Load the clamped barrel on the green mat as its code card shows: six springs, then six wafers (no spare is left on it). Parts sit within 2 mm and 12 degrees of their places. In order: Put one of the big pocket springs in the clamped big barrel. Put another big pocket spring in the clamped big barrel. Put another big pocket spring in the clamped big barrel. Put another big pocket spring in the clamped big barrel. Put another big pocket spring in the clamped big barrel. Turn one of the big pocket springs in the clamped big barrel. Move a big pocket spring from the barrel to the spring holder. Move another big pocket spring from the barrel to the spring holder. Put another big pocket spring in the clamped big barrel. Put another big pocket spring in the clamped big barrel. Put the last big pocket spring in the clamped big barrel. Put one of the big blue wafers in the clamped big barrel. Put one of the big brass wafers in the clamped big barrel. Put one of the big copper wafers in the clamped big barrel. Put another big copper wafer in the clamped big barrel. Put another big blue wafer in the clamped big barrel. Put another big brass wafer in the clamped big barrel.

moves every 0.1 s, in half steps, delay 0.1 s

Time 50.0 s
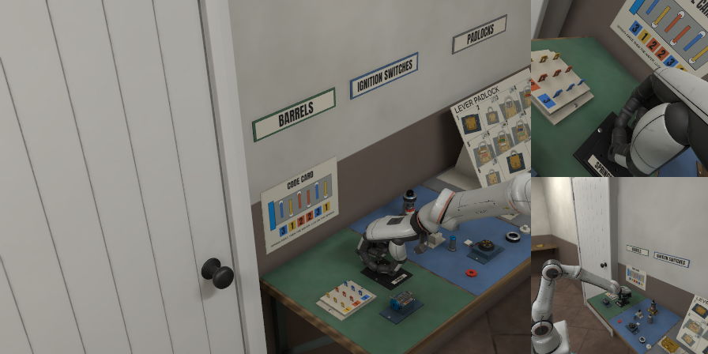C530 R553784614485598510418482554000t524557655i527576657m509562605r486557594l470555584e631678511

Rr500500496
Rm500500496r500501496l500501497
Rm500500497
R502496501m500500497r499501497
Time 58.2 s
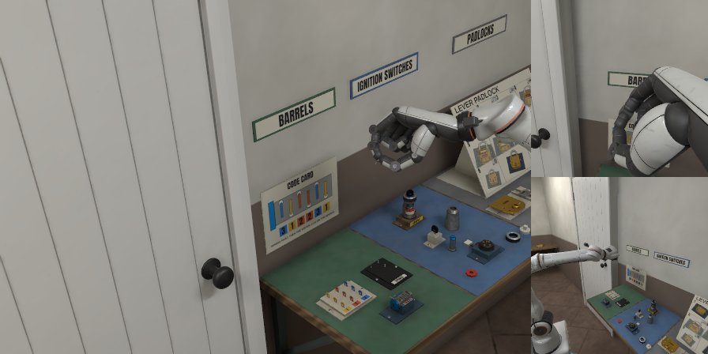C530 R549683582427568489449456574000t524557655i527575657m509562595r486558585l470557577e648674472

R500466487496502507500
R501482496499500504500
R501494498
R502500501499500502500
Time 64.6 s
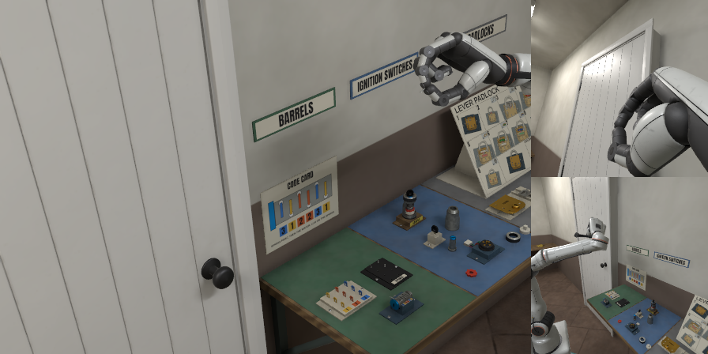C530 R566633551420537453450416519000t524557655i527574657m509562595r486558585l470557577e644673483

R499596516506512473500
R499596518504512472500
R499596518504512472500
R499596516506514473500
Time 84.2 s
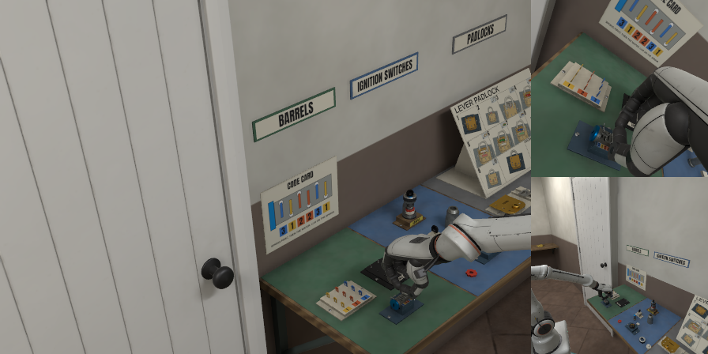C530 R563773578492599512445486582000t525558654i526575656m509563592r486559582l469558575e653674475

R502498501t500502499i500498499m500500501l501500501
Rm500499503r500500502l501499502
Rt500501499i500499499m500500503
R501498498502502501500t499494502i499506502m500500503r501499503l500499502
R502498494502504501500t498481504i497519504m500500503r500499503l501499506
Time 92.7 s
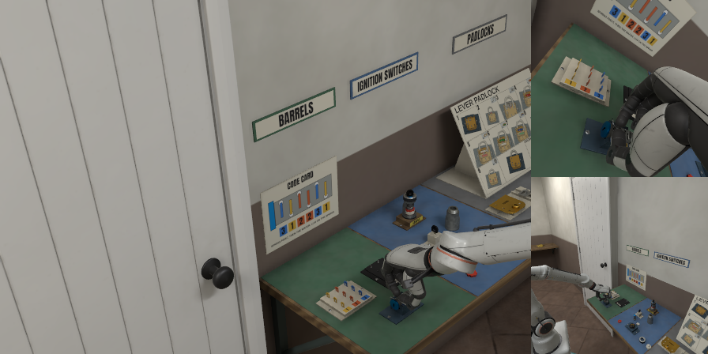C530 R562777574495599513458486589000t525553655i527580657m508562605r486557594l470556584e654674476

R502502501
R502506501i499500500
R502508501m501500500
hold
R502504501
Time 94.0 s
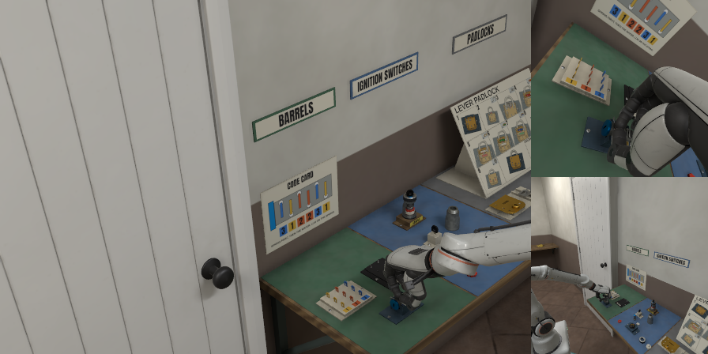C530 R562777574494599514457485589000t524555655i526575657m509561605r486557594l470556584e654674476

Rt501503498i501497498m500500498r500500498l501500498
Rt501504498i501496498m500499495r500500496l501501496
Rr500500496
Rm500500495r500500496l501501496
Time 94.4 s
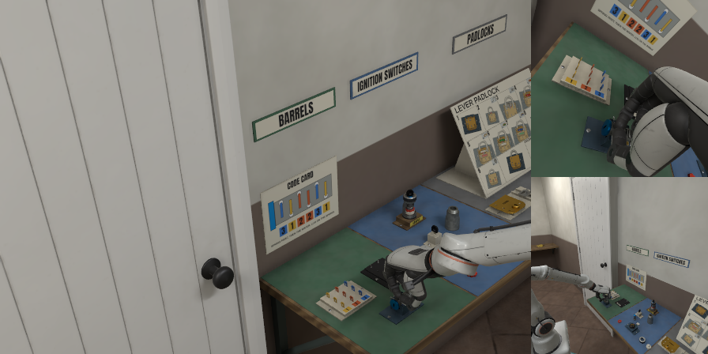C530 R562778574494599514457485589000t525555654i527573656m509561602r486557591l470556582e654674477

Rm500500495r500500496l501501497
R499504502500504500500r500501496l500501497
R501504504500506500500m500500496r500501496l500501497
R501502504500506500500m500501496r500501496l500501497
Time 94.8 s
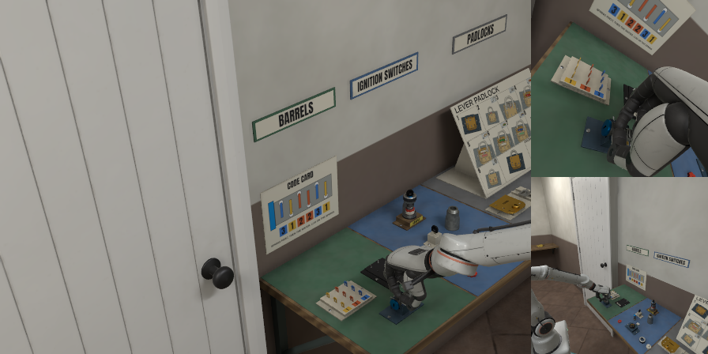C530 R562778574494599514459485590000t524555654i527573656m509561596r486557586l470558577e654674477

R501504504498508499500r500501497l500501497
R500504506498508499500m500502498r499502498
R502504507500508500500m500502498
R502504509501508498500m500501499r499502499
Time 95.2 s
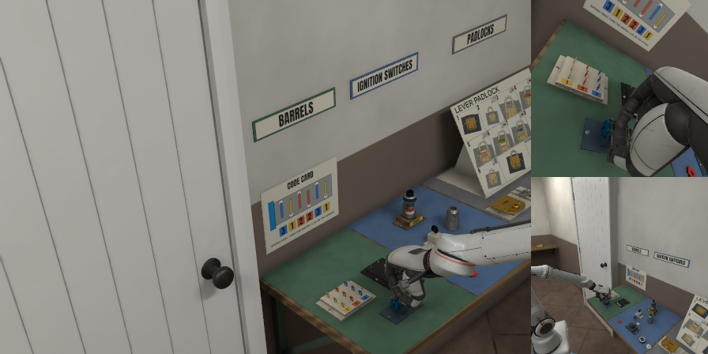C530 R562778575495599513464486592000t525556654i527573656m509563592r486559582l469559574e653674477

R502502507501506498500r500501499
R502502507
R504502507500498500500t500501500i500498499
R505502506500496500500m500499502r500500502l501499502
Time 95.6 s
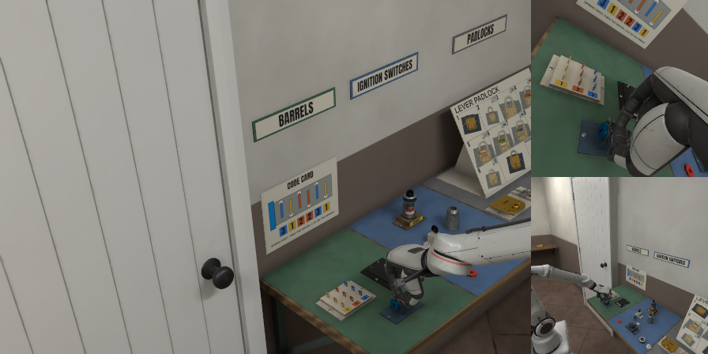C530 R562778576496599514467486593000t525557654i527573656m509563592r486560581l469559574e652674479

R503502503500494500500i500499499m500499503r500499503
R502502501500494500500t500501500m500499504r500499503l501499503
R502502501500494500500m500500503
R504502499500494500500r500500501
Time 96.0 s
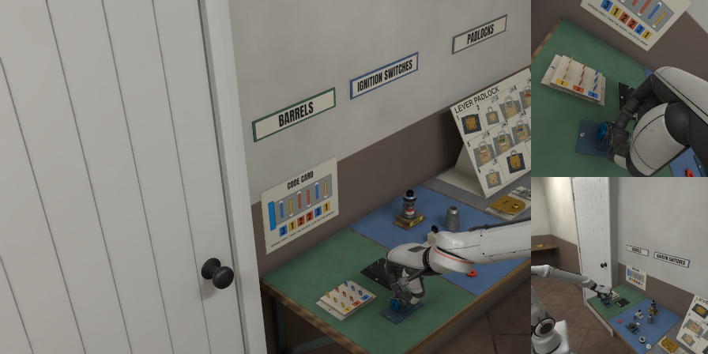C530 R562778577495599513463486592000t525557654i527574656m509562595r486559585l470558577e652674478

R504502499500494500500
R502500501500494500500
R502500501500494500500
R502500501500494500500t499500500i501499499
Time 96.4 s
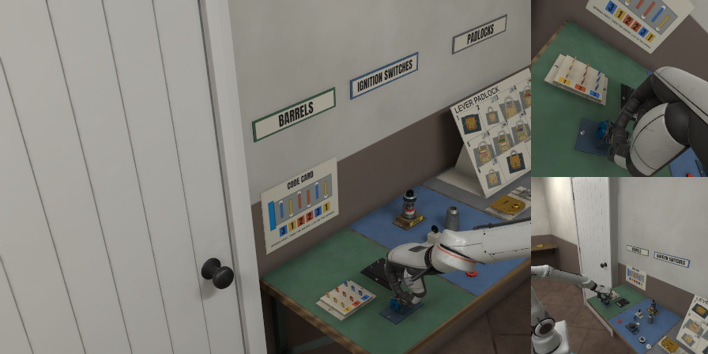C530 R563778577494599513458486590000t525557654i527574656m509562596r486559585l470557577e653674477

R502500501500494500500t499500500
Rt500500499
R502500501500496500500t501500500i500499500
R502500501500494500500
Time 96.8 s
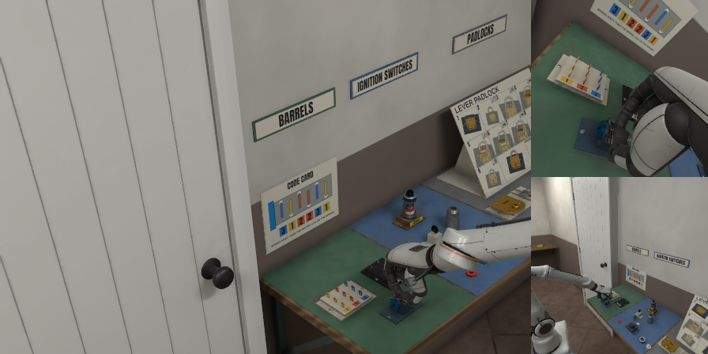C530 R563778577494599513455486588000t524556653i527574656m509562596r486559585l470557577e653674477

hold
R502500501500496500500t500502500i500498499
Rt500503499i500497498m500500499r500500499l500500499
Rm500501497r500501497l500501498
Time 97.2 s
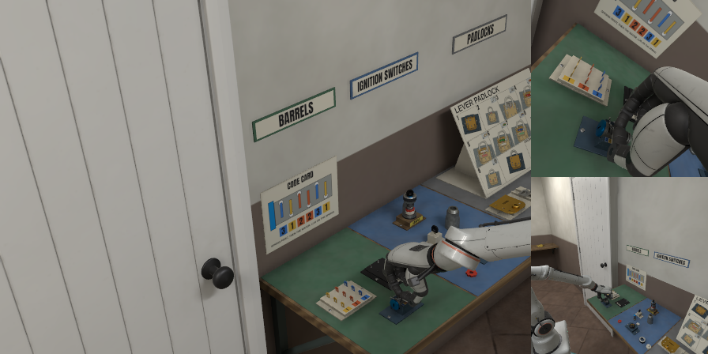C530 R563778577494599512452486587000t525557653i527574656m509562596r486559585l469557577e653674477

R502500501t500501500i500499499m500500498r500500498l500500499
Ri500499500m499500500r499500500l501500500
Rm500499502r500499502l501499501
Rm500500502l501500502
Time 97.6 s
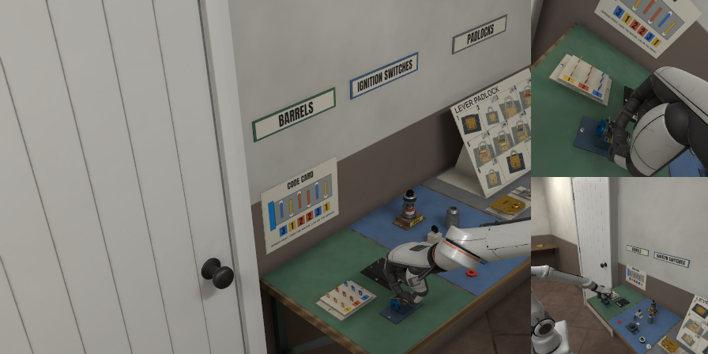C530 R563778577494599512452486587000t525556653i527574656m509562594r486559584l469558576e653674476

Rl501500501
R502498501m500500501
R500488500t500499500i500500499m500500503r500500502l501499502
R500478500500504500500t500497501i500504500m500500507r500499506l501498504
R500480500500510500500t500496501i499506500m499500507r500499507l501498504
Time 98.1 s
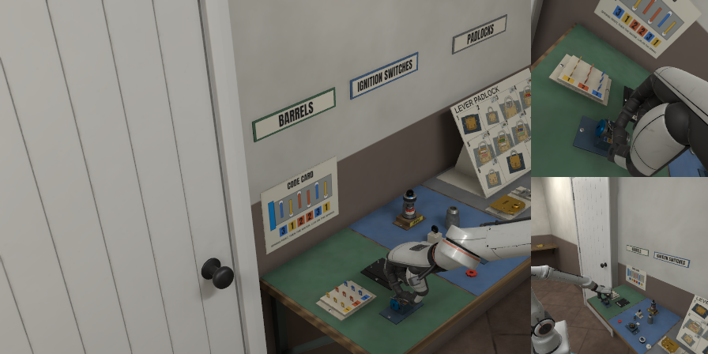C530 R563777577494599512452486587000t524556654i527575656m509562597r486559586l470557578e653674476

R498492499500516500500i499505501m499500506r500499506l500498504
R496498499500522500500l500500503
R496498501500528500500m500500502
R496498501500532500500l500501501
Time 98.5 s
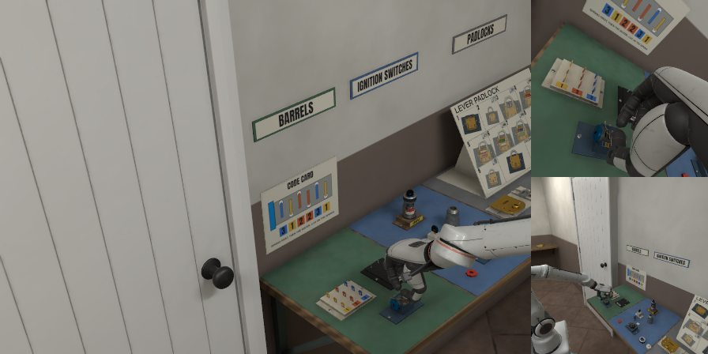C530 R562775577495599513463486592000t524552655i526581657m509562605r486557593l470555583e653674477

R496498501500534500500t500501500
R494498500501536498500t500501500
R493498502501536498500
R494500500501536498500
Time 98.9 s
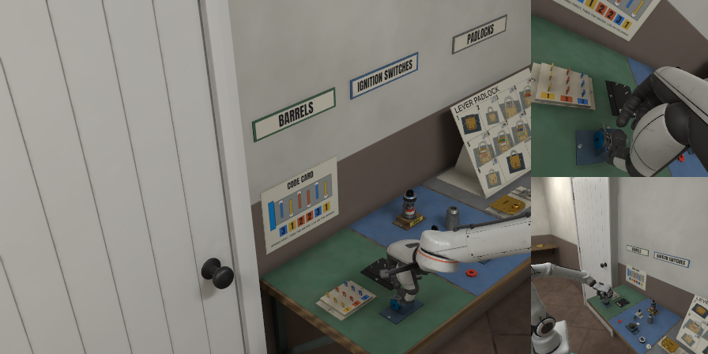C530 R561774577498599514488486598000t524553655i526581657m509562605r486557594l470555584e649673482

R496500501500534500500
R496498501500534500500
R496498501499536498500
R494498500499536498500
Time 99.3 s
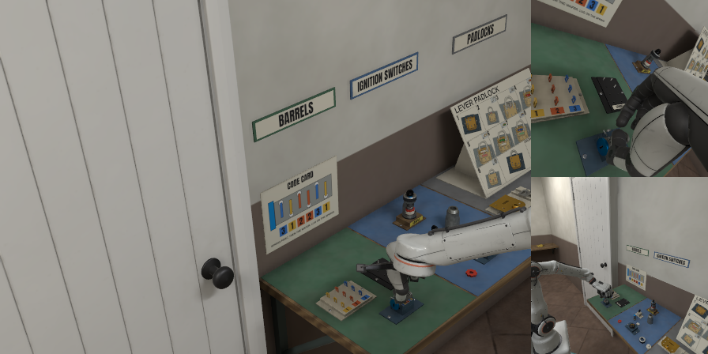C530 R560774577502599514518486597000t524553655i526581657m509562605r486557594l470555584e639673489

R494500500498534499500
R496500501500534500500i501500500
R496498501500534500500
R496498501498536499500
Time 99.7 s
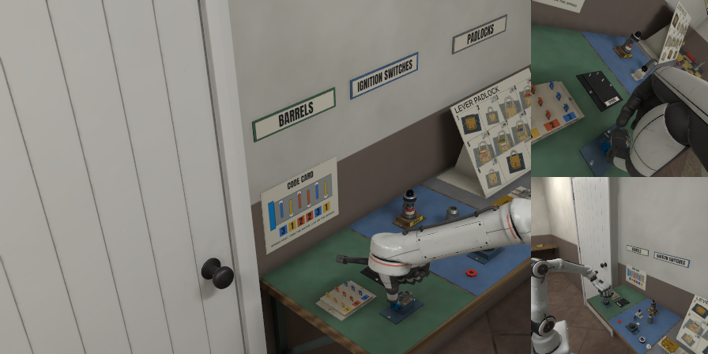C530 R559774577505599513541486590000t524553655i526581657m509562605r486557594l470555584e631674492

R495498503499536498500
R495498503499534498500i499500500
R496498501500534500500
R498498501500534500500
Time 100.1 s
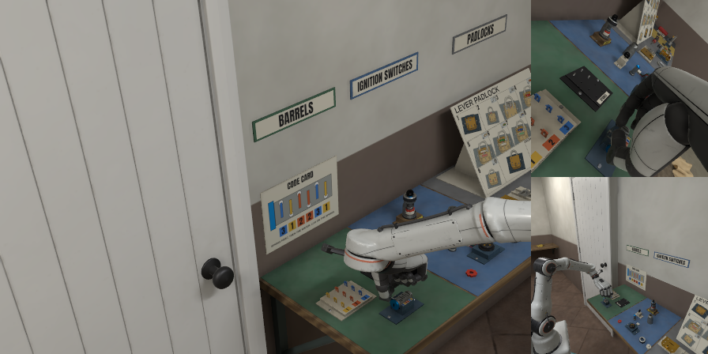C530 R558773577509599511563486576000t524553655i527581657m509562605r486557594l470555584e621677498

R498500501498530499500
R498506501498524499500
R499512502500518500500
R502518501500510500500
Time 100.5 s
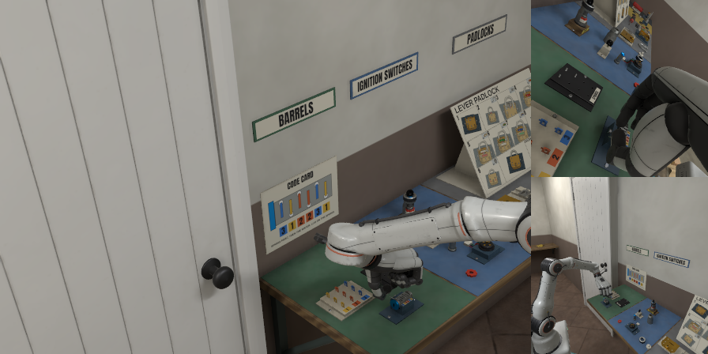C530 R557774577511599508580487558000t524553655i526581657m509562605r486557594l470555584e611681503

R502520501500504500500
R502512501
hold
R502498499
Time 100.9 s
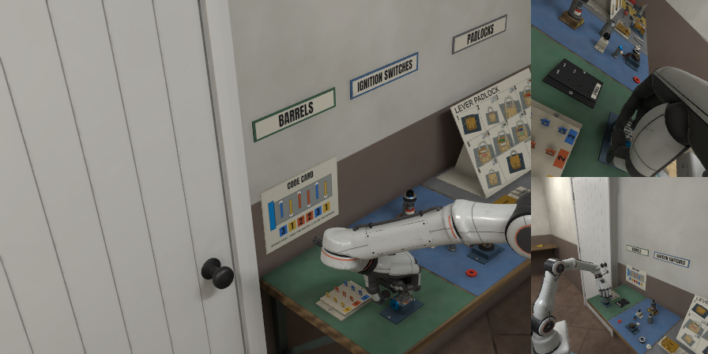C530 R556778578511599508582486556000t524553655i526581657m509562605r486557594l470555584e610682504

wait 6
R504500499
R504504499
R502506501
R502506501
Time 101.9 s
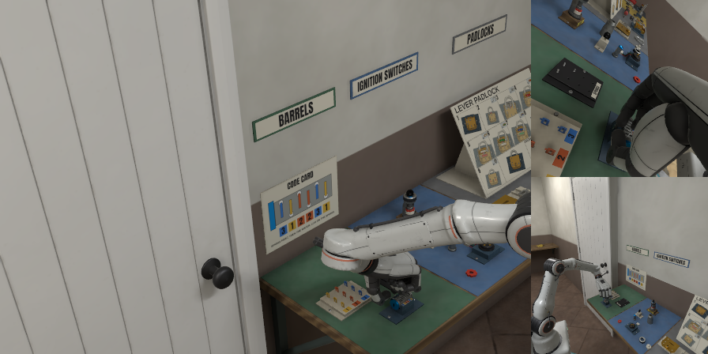C530 R557778577511599508582486556000t524553655i526581657m509562605r486557594l470555584e610682504

hold
R502502499
hold
hold
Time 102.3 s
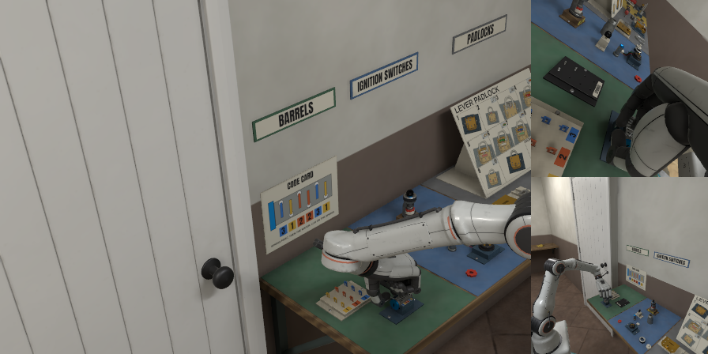C530 R556779577511599508582486556000t524553655i526581657m509562605r486557594l470555584e610682504

Rt500503500i500497500
Rt500505500i500495500
hold
Rt500504500i501496499
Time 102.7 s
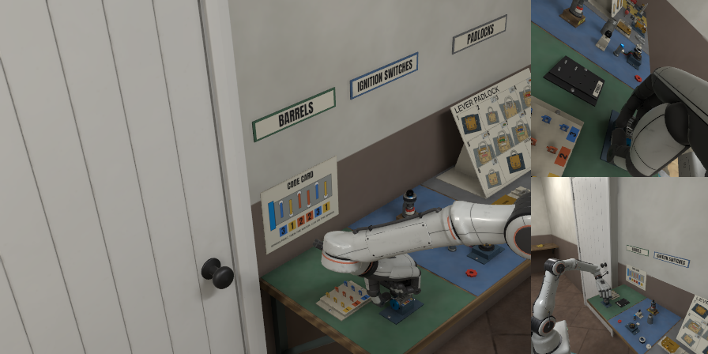C530 R556780577511599508582486556000t525556655i526579658m509562605r486557594l470555584e609682504

Rt500501499i501498498m500500499r500500499
Rt500503498i501496497m500500496r500500496l501501497
Rm500499495l501501496
Rm500500495r500500496
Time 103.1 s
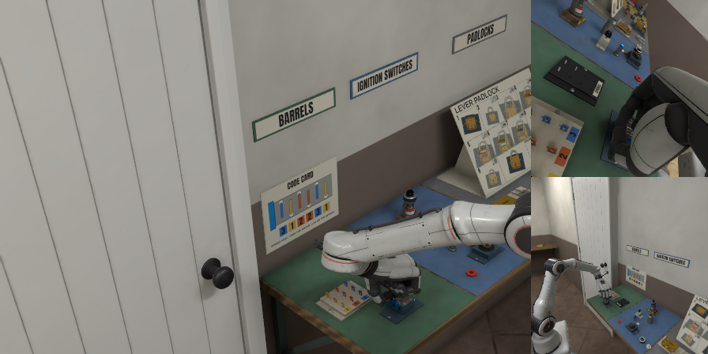C530 R556780577511599508582486556000t525558654i527577656m509562604r486557592l470556583e609682504

Ri500495499m500500495r500500496l500501497
Rm500500496r499500496l500501497
R502496501m500500496r499500496l500501497
R502492501t501504498m500500496r500501496l500501497
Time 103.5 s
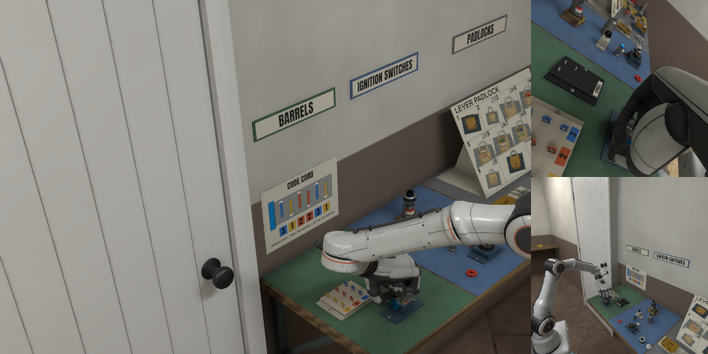C530 R556780577511599508582486556000t524557654i526576657m509562597r486557587l470557579e609682504

R504490501
R503488505i501496497m500501497r500501497l500501497
R504484520
R508482536m500501498r499502498
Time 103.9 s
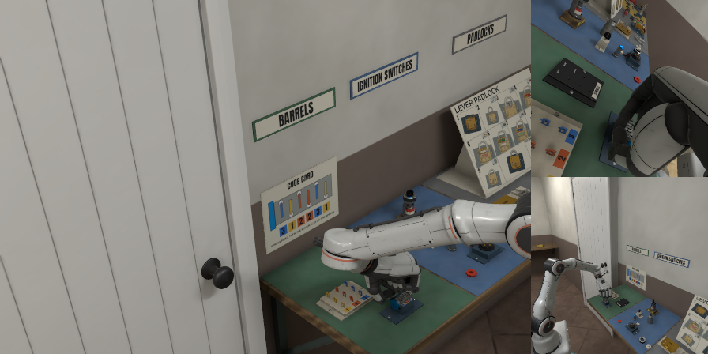C530 R556778578511599508582486556000t524557655i526576657m509562593r486558583l469558575e610682504

R510490549498500501500
R511500560497500503500
R513506569499500504500
R514506573499500504500
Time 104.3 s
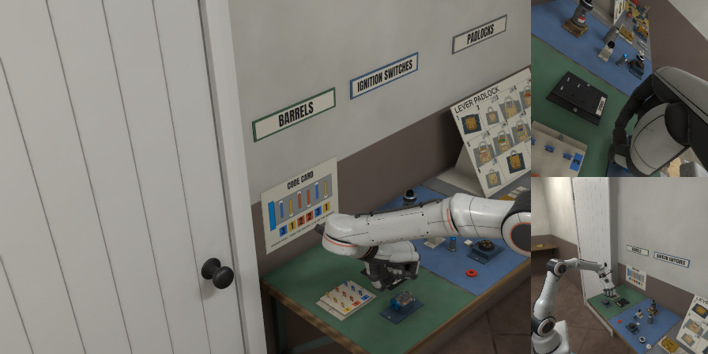C530 R558776590510599506582489556000t524557655i526576657m509563591r486560581l469559574e609684510

R514506573499500504500
R513510569
R511518553501500502500
R508526536
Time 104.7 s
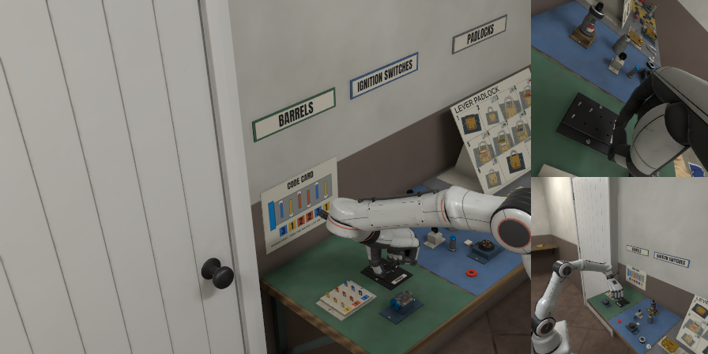C530 R561778604508600504582491556000t524557654i526576657m509563591r485560581l469559574e607686516

R504526516501500502500
R503520503
R502510499
hold
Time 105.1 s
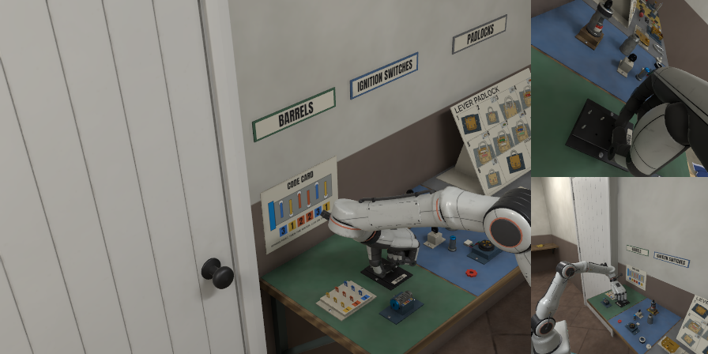C530 R562784609507600504583492556000t524557654i526576657m509563591r485560581l469559574e606688519

hold
hold
R502502499
R502504499
R502504501
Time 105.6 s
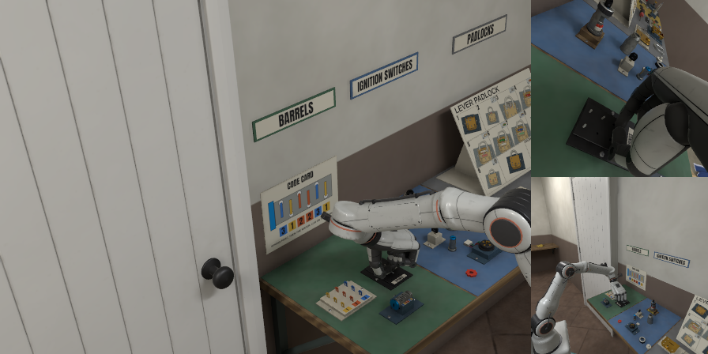C530 R562784609507600504583492556000t524557655i526576657m509563591r485560581l469559574e606688519

R502502501
R502502499
hold
hold
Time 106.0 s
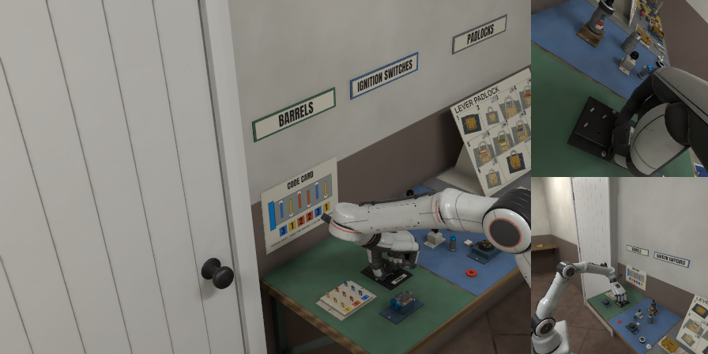C530 R562786609507600504583492556000t524557655i526576657m509563591r485560581l469559574e606689519

hold
Rt500502499i500498499
Rt500499500i500499500
Ri500501500
Rt500496500i500505500m500500503r500499503l500499502
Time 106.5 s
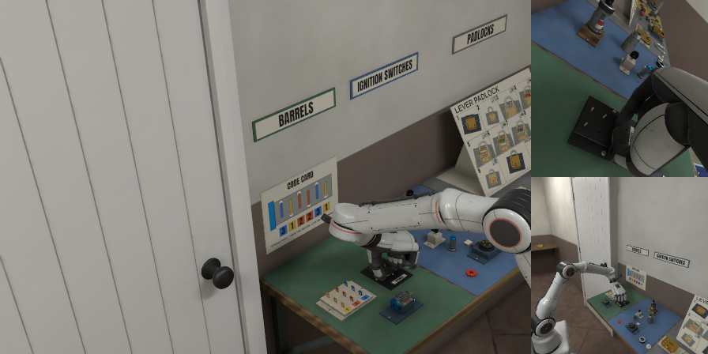C530 R562786609507600504583492556000t524557655i526576657m509563591r485560581l469559574e606689519

Rt500494500i499508500l501498505
Ri499506500m500499510r500498509l500499505
Rm500499510l501498506
Rr500499506l501499505
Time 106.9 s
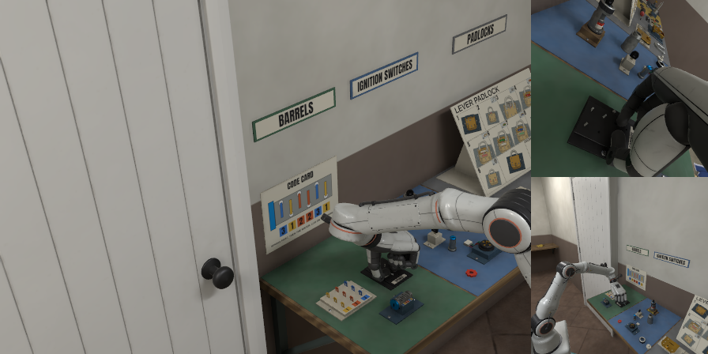C530 R562786609507600504583492556000t524551655i525583657m509562598r486557588l469557579e606689519

R502490501t500499500r500500503l501498504
R502476499m499500503r500500503l501500502
R502468494500504500500t500502500i500498499l501500502
R502468486500514500500t501505499i501496498m500500498r500500498l501501498
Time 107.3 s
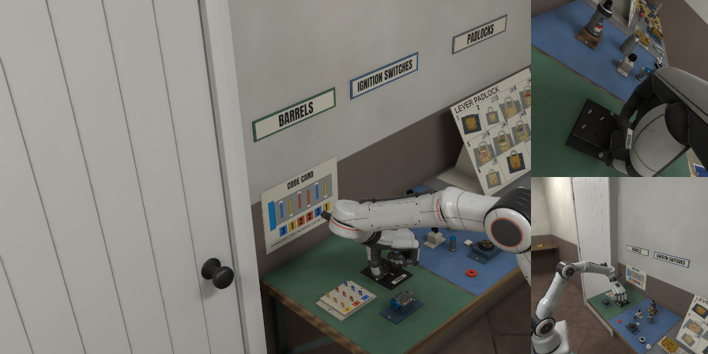C530 R562782609507600504583492556001t524550655i525584657m509561604r486557593l470556584e606688519

R501476482500522500500t500501500i500498499m500501501r500500501l500500501
R502482478500526500500t500502499i500497499m500501499r500500498l500500499
R504486474500530500500t500499500i500500501m500500502r500500501l500500502
R502484471500534500500t500502499i500498499m500500499r500500498l501500499
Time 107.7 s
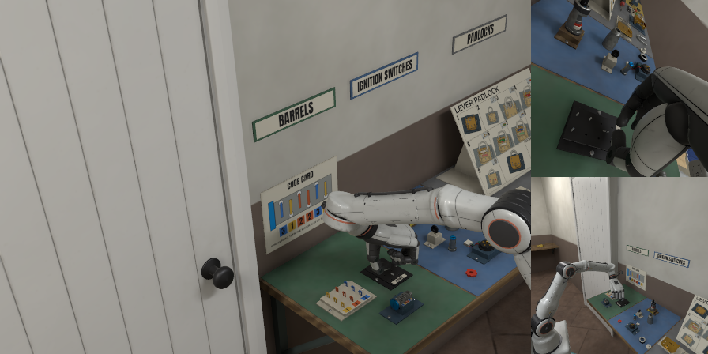C530 R562777604507600503592492538000t524553654i526581656m509562604r486557592l469556584e604689519

R502482471498536499500t500499501i500500501m500500502r500500501l501500501
R505484470498536499500r500500501
R505484470498536499500
R503484470498534499500
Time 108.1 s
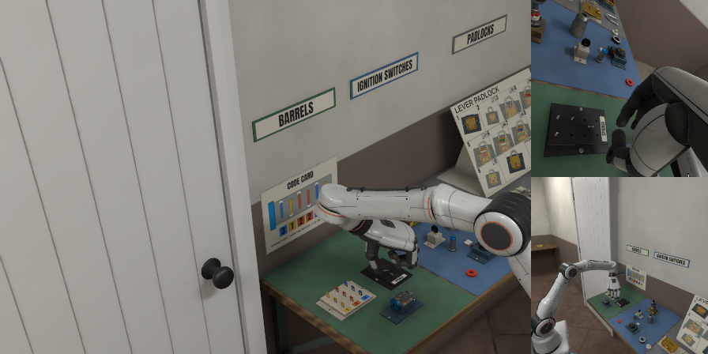C530 R562774598508600501599492515000t524553654i526581657m509562605r486557593l470556584e602691521

R503486470498534499500
R505484470498536499500
R504484474498534499500
R504488478498528499500
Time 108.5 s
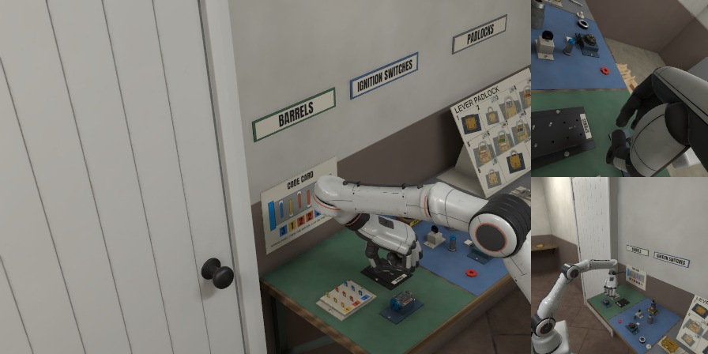C530 R562771591508600499599492488000t524552655i526581657m509562605r486557594l470556584e601694523

R504492480498522499500
R504492487500516500500
R504496493500510500500
R504498495
